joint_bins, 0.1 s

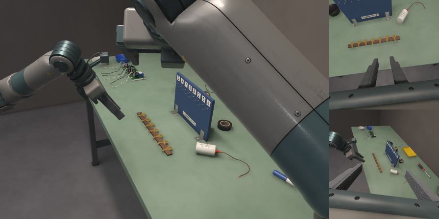R joints 98 44 -47 127 -94 85 42, 542 -105 487, 61 55 -57, 68 -73 3, 128. L joints 57 41 -41 122 -126 101 37, 646 223 176, 54 -14 -83, -32 -95 -5, 34. Torso joints 704. Camera 183 -432 667, 62 59 -51, 71 -70 5

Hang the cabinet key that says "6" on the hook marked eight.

128 128 128 128 128 128 128 255 130 119 123 114 126 128 128 68 128
